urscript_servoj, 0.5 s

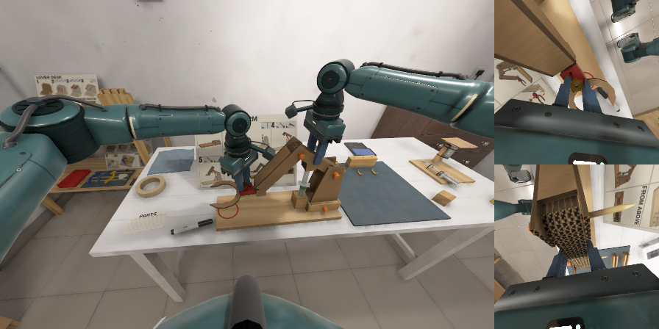R joints 106 37 -96 86 101 -95 130, 511 -195 238, 0 -2 -100, 99 15 0, 35. L joints 100 16 -102 85 102 -78 -60, 482 11 153, 0 -8 -100, -79 61 -5, 22. Torso joints 326. Base. Head 0 38. Camera 115 0 516, 79 0 -62, 0 -100 0
servoj([1.8485, 0.6537, -1.6783, 1.5088, 1.7667, -1.6628, 2.2713]) # right
rq_move(174) # right
servoj([1.7403, 0.2802, -1.7726, 1.4850, 1.7808, -1.3576, -1.0535]) # left
rq_move(204) # left
set_torso([0.326])
set_base([0.000, 0.000, 0.0000])
set_head([0.0005, 0.6638])

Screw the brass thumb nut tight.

servoj([1.8477, 0.6550, -1.6777, 1.5091, 1.7653, -1.6601, 2.2710]) # right
rq_move(255) # right
servoj([1.6977, 0.2817, -1.7213, 1.4744, 1.7353, -1.4110, -2.2286]) # left
rq_move(255) # left
